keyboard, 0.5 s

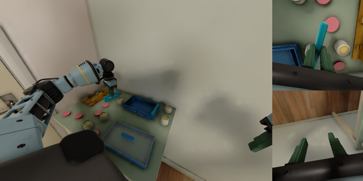R 348 260 114, 6 99 13, -89 0 46, 50. L -174 366 534, 0 100 0, -63 -1 78, 13. Base. Head 41 32. Camera 802, 0 53 85, 100 0 0

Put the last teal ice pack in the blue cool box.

L> d71 f2 w16 q17 x13
